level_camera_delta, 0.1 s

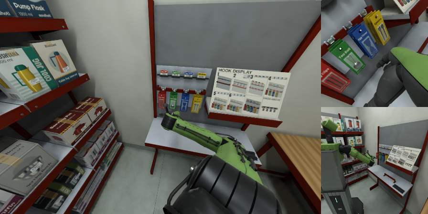R 56 499 562, -41 54 73, 91 21 36, 72, tips 15 -12 123, 16 105 124, 6 44 74, -10 40 66. Base. Head -44 38. Camera 833, 0 62 79, 100 0 0

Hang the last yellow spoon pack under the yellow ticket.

done
